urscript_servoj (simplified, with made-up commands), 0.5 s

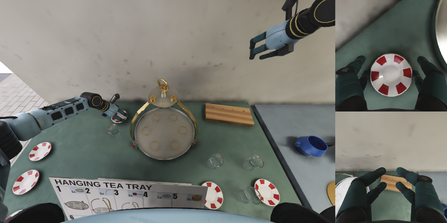R joints 133 67 -114 103 86 -68 127, 579 -331 409, 64 0 -77, 0 -100 0, 20, tips 19 -18 131, 19 18 131, -19 18 131, -19 -18 131. L joints 66 51 -92 74 90 -43 68, 583 283 24, 32 -27 -91, -65 -76 0, 108, tips 18 62 131, 19 -62 131, -19 -55 132, -19 56 132. Torso joints 681. Base. Head 0 52. Camera 129 0 634, 61 0 -79, 0 -100 0
right: servoj([2.3158, 1.1625, -1.9964, 1.7958, 1.5026, -1.1920, 2.2089])
right: rq_move(209)
right: set_thumb([0.019, -0.018, 0.131])
right: set_index([0.019, 0.018, 0.131])
right: set_middle([-0.019, 0.018, 0.131])
right: set_ring([-0.019, -0.018, 0.131])
left: servoj([1.1556, 0.8971, -1.6013, 1.2887, 1.5757, -0.7457, 1.1909])
left: rq_move(9)
left: set_thumb([0.018, 0.062, 0.131])
left: set_index([0.019, -0.062, 0.131])
left: set_middle([-0.019, -0.055, 0.132])
left: set_ring([-0.019, 0.056, 0.132])
set_torso([0.681])
set_base([0.000, 0.000, 0.0000])
set_head([-0.0008, 0.9090])

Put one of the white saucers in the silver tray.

right: rq_move(208)
right: set_thumb([0.019, -0.019, 0.131])
right: set_index([0.019, 0.019, 0.131])
right: set_ring([-0.019, -0.019, 0.131])
left: servoj([1.1727, 0.9166, -1.5957, 1.3188, 1.5722, -0.7650, 1.2095])
left: set_middle([-0.019, -0.037, 0.135])
left: set_ring([-0.019, 0.038, 0.135])
set_base([0.000, 0.000, -0.0004])
